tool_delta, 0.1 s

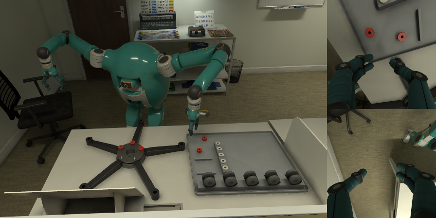R -729 679 1271, 0 100 -1, 100 0 4, 67, tips 0 -43 145, 12 41 147, -12 42 147. L 134 779 930, 0 100 -1, -35 -1 -94, 36, tips 0 27 146, 12 -26 146, -12 -26 147. Base. Camera 872, -2 56 83, 100 3 0

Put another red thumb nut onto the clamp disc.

R500500500500500500501t500500500i500500500m500500500 L521486505500500482499t500500500i500500500m500500500 B500500500
